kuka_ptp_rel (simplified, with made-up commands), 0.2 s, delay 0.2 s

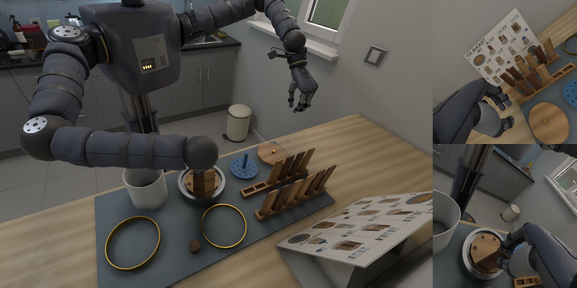R joints 74 33 -77 77 117 -91 -91, 497 -121 1057, -4 5 -100, -70 72 7, 3, tips 14 37 124, 23 56 125, 6 54 126, -10 43 56, -22 42 51. L joints -51 121 42 105 91 -38 23, 569 293 1143, 0 0 -100, -94 35 0, 17, tips 15 -31 124, 24 -63 126, 6 -63 126, -10 -40 66, -22 -39 60. Torso joints 819. Base. Camera 802 -388 1530, -50 55 -67, 72 70 5

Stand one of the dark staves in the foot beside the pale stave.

R: PTP_REL {A1 -1.01, A2 -0.12, A3 -0.15, A4 -0.39, A5 -0.68, A6 0.59, A7 -0.82}
R: GRIP(0.0)
L: PTP_REL {A1 0.05, A2 -0.02, A3 -0.01, A4 0.07, A5 -0.06, A6 -0.02, A7 0.07}
L: GRIP(17.3)
